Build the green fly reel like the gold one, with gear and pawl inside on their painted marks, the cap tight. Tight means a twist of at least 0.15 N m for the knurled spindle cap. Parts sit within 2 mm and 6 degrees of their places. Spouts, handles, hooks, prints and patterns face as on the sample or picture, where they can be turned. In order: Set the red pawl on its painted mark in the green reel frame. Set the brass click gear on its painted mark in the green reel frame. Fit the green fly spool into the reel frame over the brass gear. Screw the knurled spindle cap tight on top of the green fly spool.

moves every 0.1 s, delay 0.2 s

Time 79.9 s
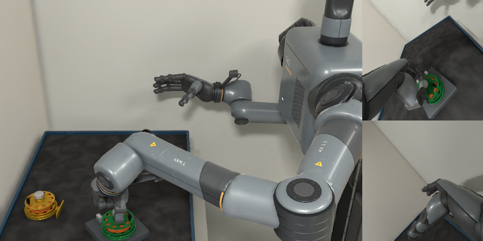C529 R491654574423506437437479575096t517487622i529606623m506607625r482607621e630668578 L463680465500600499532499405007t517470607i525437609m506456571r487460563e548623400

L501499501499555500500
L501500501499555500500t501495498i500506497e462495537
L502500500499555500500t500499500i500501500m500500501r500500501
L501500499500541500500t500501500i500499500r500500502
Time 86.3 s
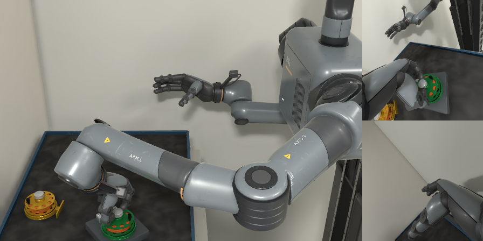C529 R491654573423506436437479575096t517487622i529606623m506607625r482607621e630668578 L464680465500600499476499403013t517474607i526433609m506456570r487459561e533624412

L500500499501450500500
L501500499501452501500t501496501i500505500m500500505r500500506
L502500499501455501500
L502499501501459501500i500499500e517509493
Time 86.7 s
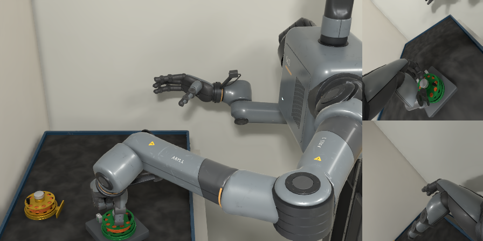C529 R491654573423506436437479575096t517487622i529606623m506607625r482607621e630668578 L463680465501600498549498413013t517474607i526433609m506456570r487459561e548620400

L502499501501474501500t500498500i500498500m500500502e512519497
L501500501501492501500t500502499i500502499
L499500500501515500500t500499498i499506498m500500499r500500498
L498501501500534499500t501495498i499510497m500500497r500500497
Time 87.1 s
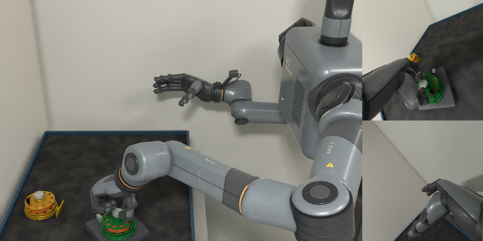C529 R491654574423506436437479575096t517487622i529606623m506607625r482607621e630668578 L464680465500600499583500445009t517471608i526433609m506456575r487459567e555622397

L498500502500544500500t501493497i499509496
L500500502500549500500t501495499i500507498m500500497r500500497
L501500502500551500500t501494498i499507497m500500497r500500497
L501500502500553500500i499508497m500500497
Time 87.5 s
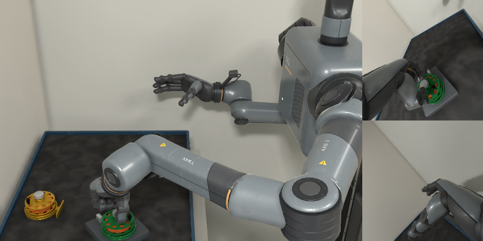C529 R491654574423506437437479575096t517487622i529606623m506607625r482607621e630668577 L463680465500600499547499412007t517470607i525437608m506456572r487459564e551622399

L501500501500554500500t502493497i499509496m500500497r500500497
L502500501500554500500
L502500500500554500500t501495499i499506498e464496536
L503500499499554500500t500499500i500501500m500500501r500500501
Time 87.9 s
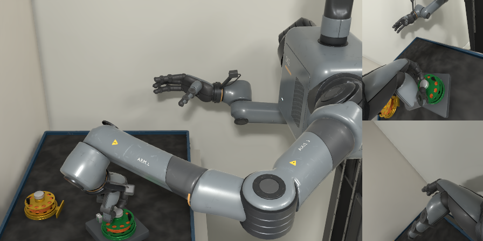C529 R491654574423506437437479575096t517487622i529606623m506607625r482607621e630668577 L463680466500600500471500404007t517470607i525437609m506456569r487459561e536627409

L502500498499538500500t500501500i500499500r500500502
L500501497500497500500t500502500i500498500
L499501497500461500500t500503501i500498500e522500472
L499500497500446500500t500503500i500497500
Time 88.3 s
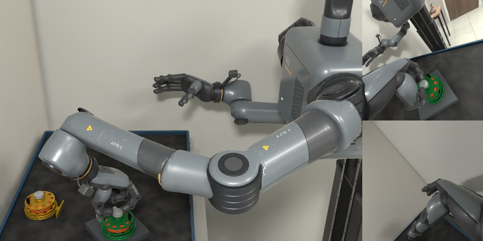C529 R491654574423506437437480575096t517487622i529606623m506607625r482607621e630668577 L464680467500600500421500438008t516470607i526436609m506456569r487459561e523626423

L499499498501444500500
L499499499501444500500i500499499
L499499500501445500500e539486468
L500499500501448501500
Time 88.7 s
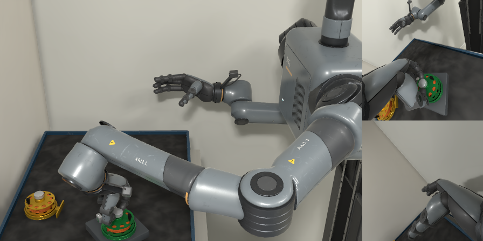C529 R491654573423506436437479575096t517487622i529606623m506607625r482607621e630669578 L463680465500600499486499401012t516473607i526432609m506456569r487459562e535626410

L501499499501451501500t501498501i500502500m500500506r500501505
L502500499501453501500t501496501i499504501
L502499500501455501500r500500504e521507491
L502499502502466501500i500499500e515520496
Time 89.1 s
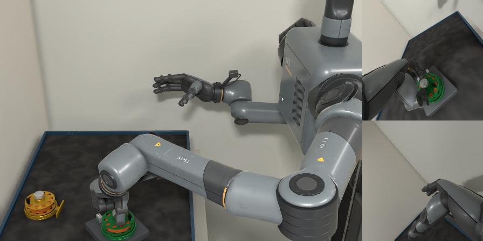C529 R491654573423506436437479575096t517487622i529606623m506607625r482607621e630668578 L463680464501600498557498418011t516473607i526433609m506456572r487460564e549620399

L501499501t501500500
L500500501500507501500t501500499i500504498m500500499r500500499e500506501
L499500501499528500500t501496497i499508497m500500497r500500497
L499500502500541500500t501494497i499511496
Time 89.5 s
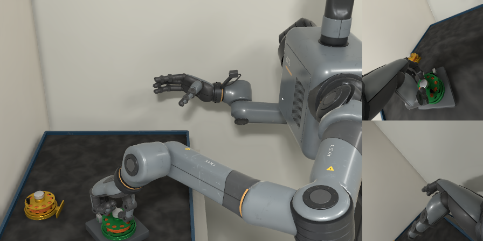C529 R491654573423506436437479575096t517487622i529606623m506607625r482607621e630668578 L464680464500600500583500444009t517470608i526433609m506456575r487460567e555624397

L499499502500546500500t501494497m500500497r500500497
L500499502501549500500t501493498m500500497r500500497
L501499502501552500500m500500497r500500497
L501499501500554500500m500500497r500500497
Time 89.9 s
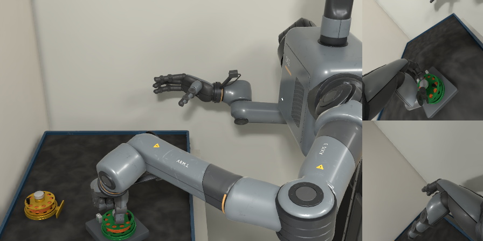C529 R491654574423506437437479575096t517487622i529606623m506607625r482607621e630668578 L463680465500600499528499404007t517470607i525437609m506456571r487460563e546626402

L501499501499554500500t502493497i499510496m500500497r500500497
L502500501499554500500t502494498i499508497e461495536
L502500499500555500500t501498499i500503499m500500501r500500501
L502500498500552500500t500500499i500499500e471490534
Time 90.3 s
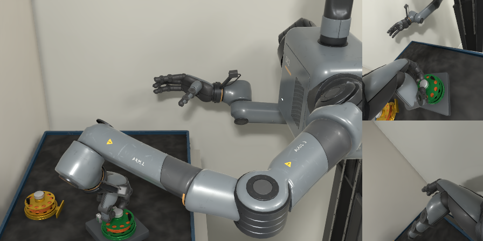C529 R491654574423506437437479575096t517487622i529606623m506607625r482607621e630668577 L463680466500600500451500413006t516470607i525437609m506456568r487460559e530628416

L501500498499534500500t500501500i500498500
L501500498499513500500t500503500i500498499
Lt500503500i500498499
Lt500503500i500498500
